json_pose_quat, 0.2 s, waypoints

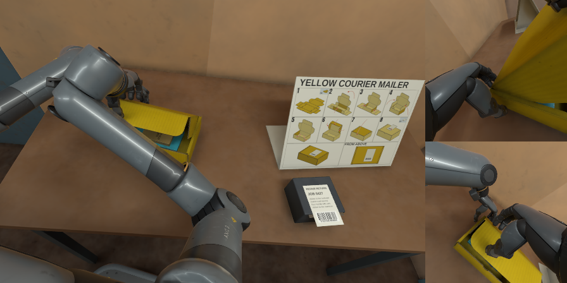R 512 78 192, 3 2 -100, 97 23 4, 51, tips 17 13 123, 27 80 124, 6 80 124, -16 81 121. L 633 129 49, -16 -24 -96, -73 68 -5, 58, tips 17 -9 123, 27 -84 125, 6 -84 125, -16 -85 121. Base. Camera 124 -216 654, 60 7 -80, 25 -96 11
{"right": {"position": [0.512, 0.078, 0.192], "rotation": [0.009, 0.621, 0.784, 0.017], "gripper": 0.051, "thumb": [0.017, 0.013, 0.123], "index": [0.027, 0.080, 0.124], "middle": [0.006, 0.080, 0.124], "ring": [-0.016, 0.081, 0.121]}, "left": {"position": [0.633, 0.129, 0.049], "rotation": [0.123, 0.394, -0.907, 0.081], "gripper": 0.058, "thumb": [0.017, -0.009, 0.123], "index": [0.027, -0.084, 0.125], "middle": [0.006, -0.084, 0.125], "ring": [-0.016, -0.085, 0.121]}, "base": [0.000, 0.000, 0.000]}

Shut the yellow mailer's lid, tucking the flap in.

{"right": {"gripper": 0.050, "thumb": [0.017, 0.014, 0.123], "index": [0.026, 0.081, 0.124]}, "left": {"position": [0.633, 0.129, 0.048], "gripper": 0.059, "index": [0.027, -0.084, 0.124]}}
